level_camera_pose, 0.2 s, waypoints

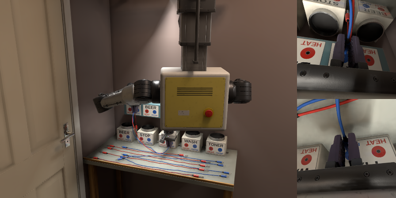R 139 783 1703, 8 98 19, -94 0 35, 10. L -103 573 1826, 5 99 12, -94 0 35, 11. Base. Camera 838, 0 26 97, 100 1 0
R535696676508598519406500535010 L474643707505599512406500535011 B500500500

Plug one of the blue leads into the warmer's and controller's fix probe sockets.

R535695676507598519406500535000 L474643707504599512406500535000
